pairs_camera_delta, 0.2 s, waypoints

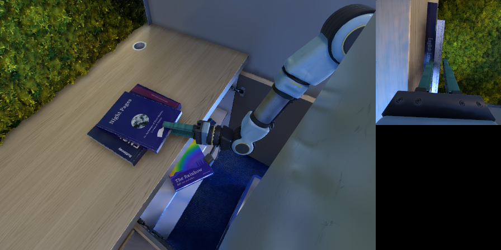R -67 8 701, -97 -16 19, -7 -56 -83, 23. Camera 1028, -5 -55 -83

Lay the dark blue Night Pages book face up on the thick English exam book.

position x=+0 y=+0 z=+1 rotation rx=+0.2 ry=-0.4 rz=+0.3 grip=+17
